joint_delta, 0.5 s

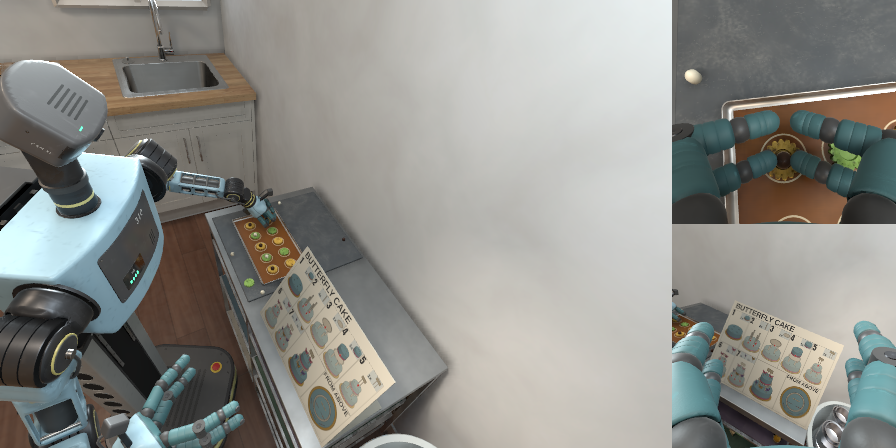R joints -8 7 58 144 -72 95 -141, 329 -267 400, 64 77 -7, 76 -60 26, 112, tips 19 -66 131, 19 66 131, -19 66 131, -19 -66 131. L joints -48 31 28 115 -150 41 -70, 336 505 31, 58 23 -78, 37 -93 0, 7, tips 19 12 108, 19 -11 107, -19 -13 109, -19 13 109. Torso joints 765. Base. Camera 455 -445 988, 10 70 -71, 99 -1 14

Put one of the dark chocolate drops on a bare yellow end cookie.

L501501499499499502500510t500505501i500495502m500497501r500503501 B500500500
